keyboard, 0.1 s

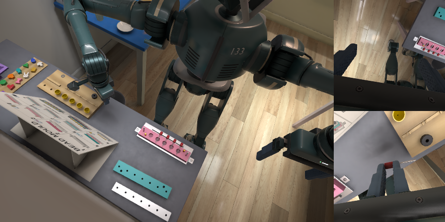R -165 676 416, 0 100 1, -62 -1 78, 14. L 337 414 109, 1 100 0, -94 1 35, 110. Base. Camera 773, 11 86 49, 99 -13 0

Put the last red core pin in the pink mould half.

R> d14 s6 q7 x4
